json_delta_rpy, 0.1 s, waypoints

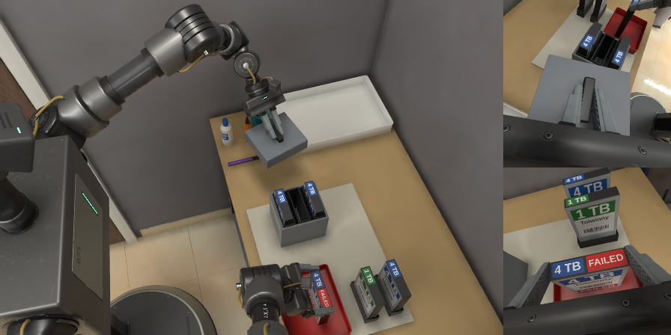R 617 -108 157, 78 6 -62, 8 -100 1, 102. L 594 331 256, 25 -66 -71, -94 -35 0, 15. Base. Camera 429 -443 1301, 6 54 -84, 98 -18 -4

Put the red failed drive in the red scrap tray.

{"right": {"position": {"x": -0.3, "y": -0.3, "z": 0.3}, "rotation": {"roll": -0.1, "pitch": -0.1, "yaw": 0.0}, "grip": 0.83}, "left": {"position": {"x": 0.0, "y": 1.0, "z": 0.6}, "rotation": {"roll": -0.1, "pitch": 0.2, "yaw": -0.5}, "grip": 0.00}, "base": {"forward": 0.2, "left": 0.0, "turn_left": 0.0}}
